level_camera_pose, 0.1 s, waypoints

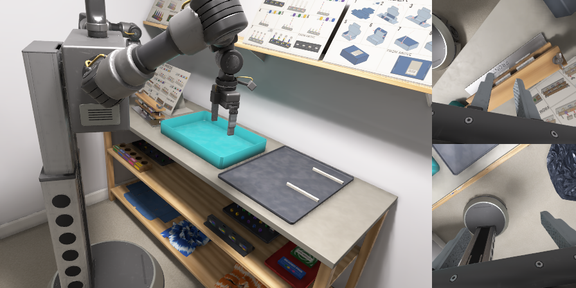R 55 385 931, 0 100 0, 43 0 -90, 110. L -441 516 1793, 0 100 0, 28 0 96, 32. Base. Camera 733, 4 44 90, 100 -9 0
R514596483500600500543500410110 L390629698500600500528500596032 B500500500

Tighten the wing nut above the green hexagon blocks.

done
